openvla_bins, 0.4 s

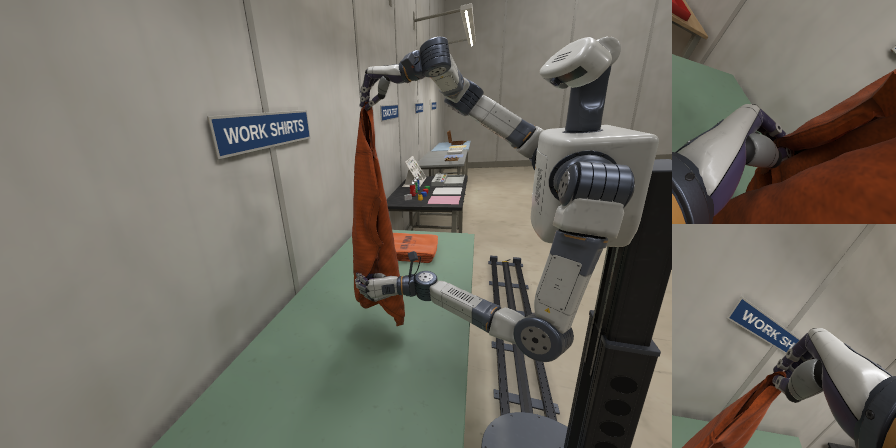R 81 -356 898, -45 66 61, -70 -68 22, 0, tips 15 31 123, 21 45 124, 3 43 124, -12 47 121, -28 88 110. L 83 180 1046, -57 -14 81, 80 -28 52, 0, tips 14 -39 125, 22 -50 126, 5 -49 126, -12 -47 122, -27 -49 109. Base. Camera 795, -11 -94 -33

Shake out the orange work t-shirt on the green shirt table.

128 128 128 128 128 128 0 128 128 128 128 128 128 128 128 128 128 128 128 128 128 128 128 128 128 128 128 128 0 128 128 128 128 128 128 128 128 128 128 128 128 128 128 128 128 135 128
